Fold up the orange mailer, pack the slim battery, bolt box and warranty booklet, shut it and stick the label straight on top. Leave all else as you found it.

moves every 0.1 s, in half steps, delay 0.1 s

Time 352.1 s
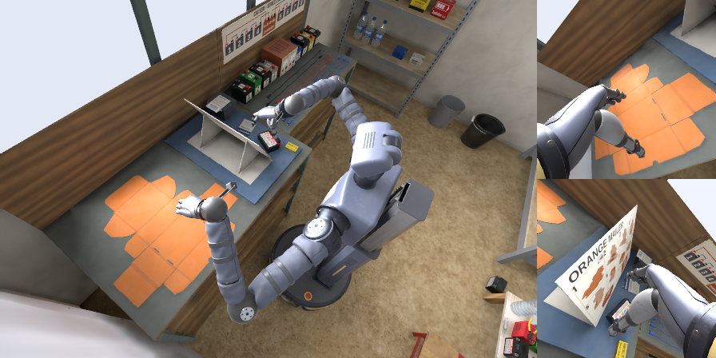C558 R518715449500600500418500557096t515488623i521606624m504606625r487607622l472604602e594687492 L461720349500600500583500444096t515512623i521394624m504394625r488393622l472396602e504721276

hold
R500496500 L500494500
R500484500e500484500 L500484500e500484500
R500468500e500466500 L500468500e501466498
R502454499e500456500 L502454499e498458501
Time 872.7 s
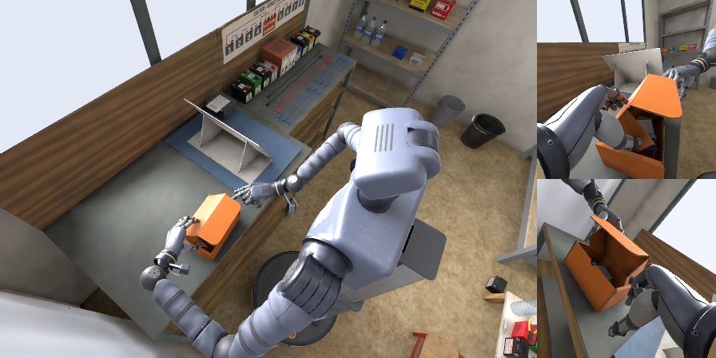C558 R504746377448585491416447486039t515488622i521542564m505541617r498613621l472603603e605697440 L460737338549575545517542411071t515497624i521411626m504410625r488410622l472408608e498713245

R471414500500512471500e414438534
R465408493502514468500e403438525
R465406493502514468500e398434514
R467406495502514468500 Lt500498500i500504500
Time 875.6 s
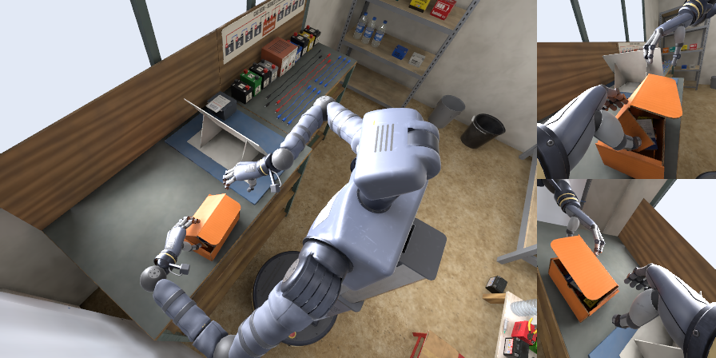C558 R493718374481598498402481501067t515506624i521588626m504588625r488589621l473589609e570677444 L460737338549575545517542411071t514496624i521410625m504410625r488410622l472408608e498713245

R442514433502510477500e389498438 Lt501498500
R442514433502510477500e400498431
R447512436502510477500e411498425
R453514443500510479500e423496426 Lt500499500
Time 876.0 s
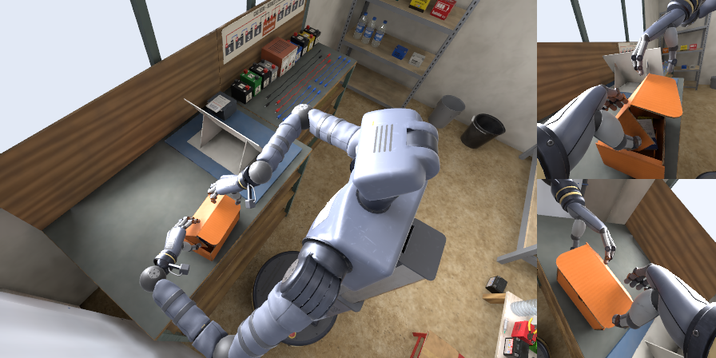C558 R480721358502600500401502510067t515506624i521588626m504588625r488589621l473589609e548676428 L460737337549575545517542411071t515496624i521410625m504410625r488410622l472408608e498713245

R468528467498506480500e454504448
R481540493500502484500 Li501502500
R486542508501500502500
R489542511502500520500
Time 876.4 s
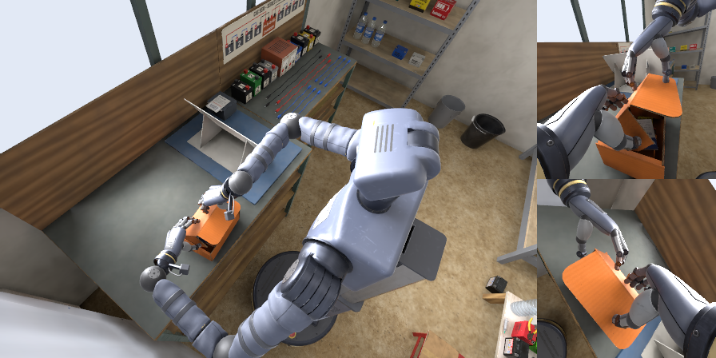C558 R476728356509600500401509512068t515505624i521588626m504588625r488589621l473589609e542679421 L460737337549575545517542411071t515496624i522410625m504410625r488410622l472408608e498713245

R487542512
R484540511 Lt500499501
R488528508t499502500 Lt501499501i499500500
Li499499500
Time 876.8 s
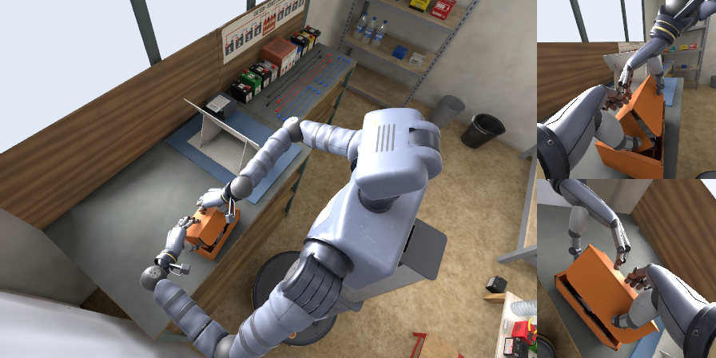C558 R473736358502600500401502512069t516504624i521588625m504588625r488589621l473589609e544683421 L460737337549575545517542411071t514497625i522411625m504410625r488410622l472408608e498713245

Ri500499500
Rt499503500 Lt501498500
R502504501501500504500t499504500 L498498499t501503500i500494500m500494500r500494500l500495498
R506512498501500512500 L492496486t501513499i500489501m500485500r500486500l500492496
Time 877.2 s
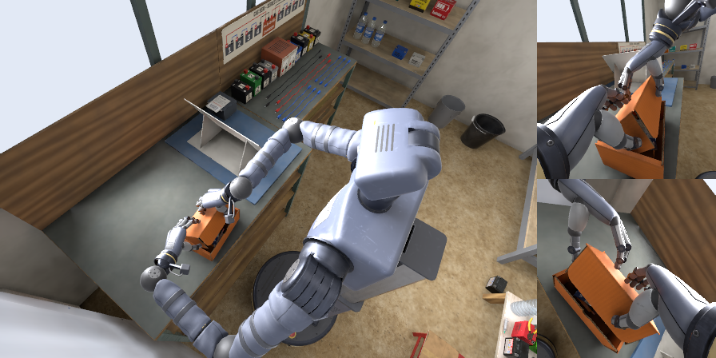C558 R473736358501600500401501512069t516504624i521588625m504588625r488589621l473589609e545683421 L460737337549575545517542411074t515498625i521409625m504409625r487409622l472407608e498713245

R512522497502500520500 L484490471t501518497i500485499m500484500r500484500l500492496
R515528496503500526500t499504500 L475482457t500512498l500492496
R517530495504500528500i500499500e527530507 L468472447t500504499
R519530495504498528500 L462466440l499494497
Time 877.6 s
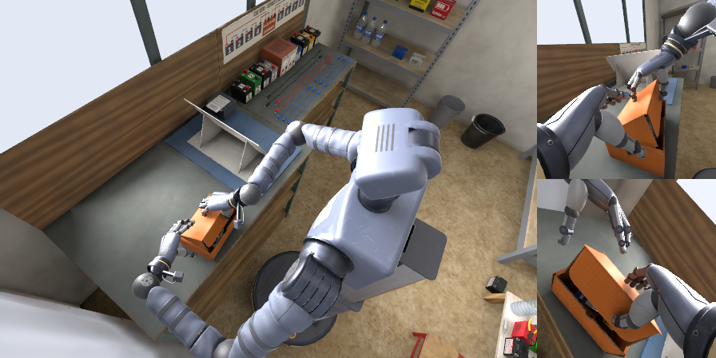C558 R475741357483599502402483512068t515505624i521589625m504588625r488589621l473589609e550689422 L455733328549575545517542411096t516514623i521395624m504394626r487393622l473398604e497710241

R518528497503498524500 L463466442
R517518510501500502500i500498500 L478480465
R519506524498500478500i500497500 L493494490
R518504528497500468500i500495500 Lt499499500
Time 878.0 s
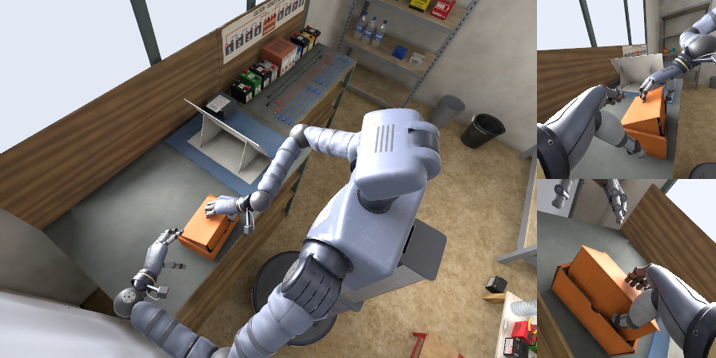C558 R479744358481598503403481511070t516506624i521591625m504590625r488589621l473589609e553691424 L450729320549575545517542411096t516513623i521395624m504394625r487393622l472396602e495706238

R515508525496500464500i500494500
R510514514496500464500m500497500
R505518503497500466500t499501501e476480490
R504524499496500472500i499495501m500497501e477488486
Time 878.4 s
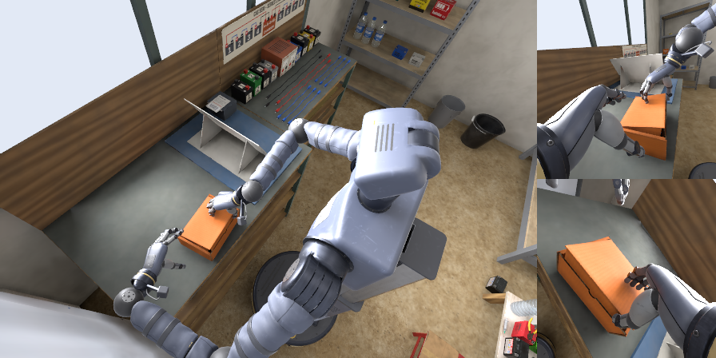C558 R481747361508600499401508512066t514507625i522588625m504589625r488589621l473589609e550687424 L450729320549575545517542411096t515512623i521395624m504394625r487393622l472396602e495706238

R501524498498500478500t499500501i499495501 L500500500
R502516499499500488500t500499500
Rt501498499i500501500
Ri500502500
